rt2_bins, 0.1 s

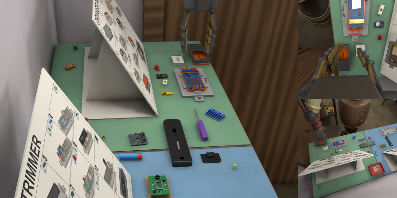R 298 -503 864, 0 1 -100, 97 -23 0, 62. Base. Camera 839 571 1418, -29 -80 -53, -94 33 2

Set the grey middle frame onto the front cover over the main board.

0 121 117 127 128 128 128 135 128 128 128
